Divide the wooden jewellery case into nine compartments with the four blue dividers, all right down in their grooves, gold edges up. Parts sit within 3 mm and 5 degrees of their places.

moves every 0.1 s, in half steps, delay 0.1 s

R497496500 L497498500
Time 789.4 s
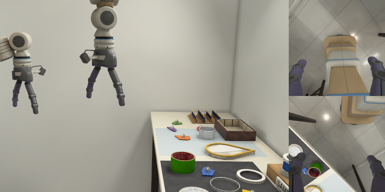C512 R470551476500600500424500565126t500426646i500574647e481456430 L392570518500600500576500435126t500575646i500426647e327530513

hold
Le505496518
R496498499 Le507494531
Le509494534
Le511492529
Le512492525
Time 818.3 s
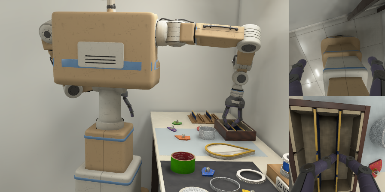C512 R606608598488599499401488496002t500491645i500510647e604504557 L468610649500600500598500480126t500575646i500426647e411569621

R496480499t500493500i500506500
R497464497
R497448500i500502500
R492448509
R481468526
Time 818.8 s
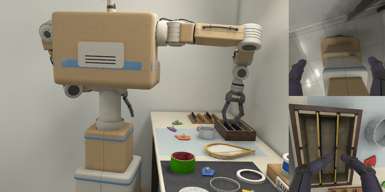C512 R605599598489599499401489496014t500485645i500515647e604503554 L468610649500600500598500480126t500575646i500426647e411569621

R468488552500500500500
R453496582
R441496601500502500500
R437496608e502500609
R434496611501502499500
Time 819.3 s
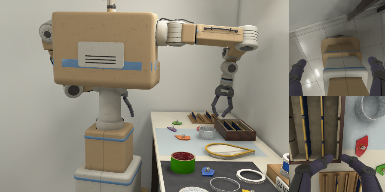C512 R595598617489599499401489497014t500485645i500515647e605504567 L468610649500600500598500480126t500575646i500426647e411569621

R437496608
R434498608
R435496609
R437498605501502499500
R443504592
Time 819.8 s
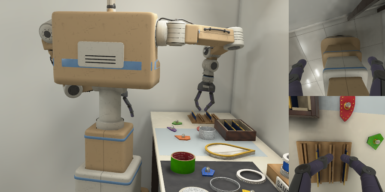C512 R577598648490599499401490498014t500485645i500515647e597505603 L468610649500600500598500480126t500575646i500426647e411569621

R458510568
R474512539
R490508513
hold
R499498499
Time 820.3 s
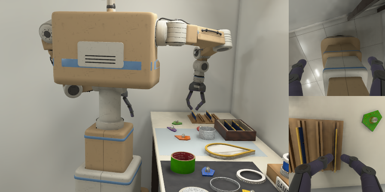C512 R572601658490599500401490499014t500485645i500515647e591508612 L468610649500600500598500480126t500575646i500426647e411569621

hold
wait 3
R500498497
hold
hold
hold
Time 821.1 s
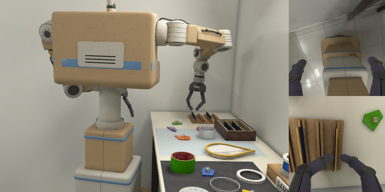C512 R572602659490599500401490499014t500485645i500515647e591508612 L468610649500600500598500480126t500575646i500426647e411569621

R497502497
R497510497e495500509
R497522497
R497528500
R497526500
R499518499
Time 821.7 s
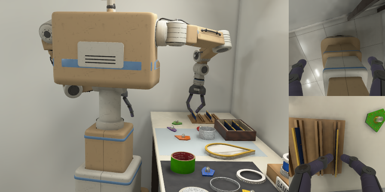C512 R572606659490599500401490499014t500485645i500515647e590509613 L468610649500600500598500480126t500575646i500426647e411569621

hold
hold
R497496497
hold
Rt500504501i500495500
hold
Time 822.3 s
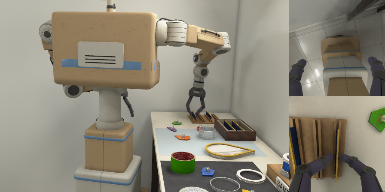C512 R572609659490599500401490499012t500485646i500514647e590511614 L468610649500600500598500480126t500575646i500426647e411569621

Rt500504500i500495500
Rt500506500i500494500
Ri500495500
Rt500505500i500494500
Rt500506497i500490495
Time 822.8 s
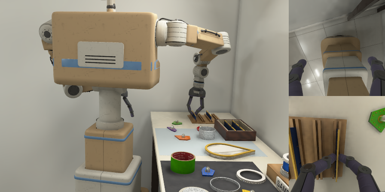C512 R572609659490599500401490499000t500492647i500508648e590511614 L468610649500600500598500480126t500575646i500426647e411569621

Rt500516490i500474484
Rt500526483i500462472
Rt500528481i500461470
hold
R497486497
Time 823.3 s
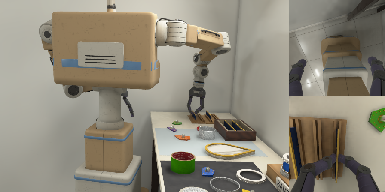C512 R572609659490599500401490499000t500494645i500506646e590511614 L468610649500600500598500480126t500575646i500426647e411569621

R497472497t500527483i500461470
R499448499
R500432497500502500500
R507438484500512500500
R520460467497526500500
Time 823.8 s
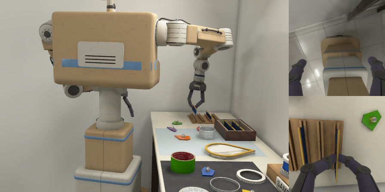C512 R572598658490599500401490500000t500494645i500506646e592506612 L468610649500600500598500480126t500575646i500426647e411569621

R542480441497548500500
R559492420497570500500
R568498405496582502500
R569498403497582503500
R571496402497584503500
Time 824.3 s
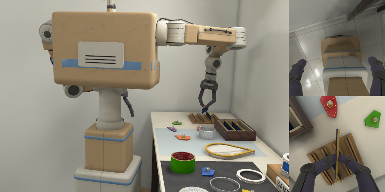C512 R588595638490599504419490558000t500494645i500506646e603505587 L468610649500600500598500480126t500575646i500426647e411569621

R571496402497586503500
R569498403497586503500
R569500403497584503500
R560502416499572501500
R548506432499558501500
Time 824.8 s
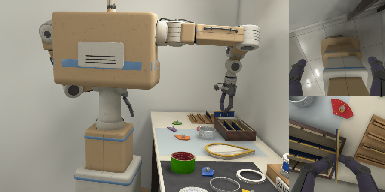C512 R605595615492599509474490596000t500494645i500506646e605503563 L468610649500600500598500480126t500575646i500426647e411569621

R529506458500536500500
R511504483499516499500
hold
R499498499
R497498497
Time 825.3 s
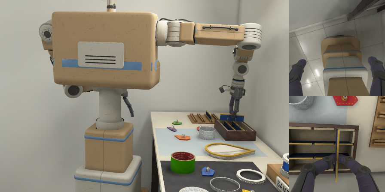C512 R610597608494599509497491600000t500494645i500506646e604502555 L468610649500600500598500480126t500575646i500426647e411569621

hold
hold
R497498497
R496500496
R496504496
R497506497
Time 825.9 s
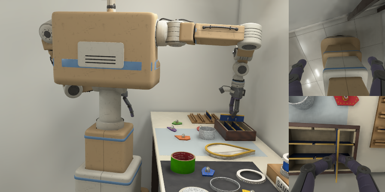C512 R610598608494599509497491600000t500494645i500506646e604502555 L468610649500600500598500480126t500575646i500426647e411569621

R500506500
R501504499
R501504499
R499506499
R497508500500500497500
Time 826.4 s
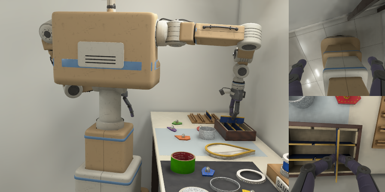C512 R611600608494599509497491600000t500494645i500506646e604503556 L468610649500600500598500480126t500575646i500426647e411569621

R496508499500500494500
R496508499501500493500
R494508497501500493500
R494508497501500493500
R496508499
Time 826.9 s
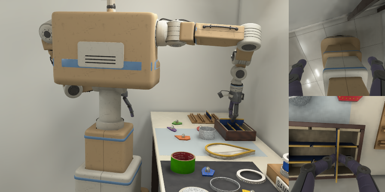C512 R610603608498600509496491599000t500494645i500506646e604503556 L468610649500600500598500480126t500575646i500426647e411569621

R499508499
R499508499
R497508497
R497510497
R497508500
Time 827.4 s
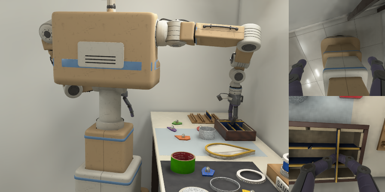C512 R610606608500600510496490599000t500494645i500506646e604504558 L468610649500600500598500480126t500575646i500426647e411569621

R497508500
R497506497
hold
R497498497
hold
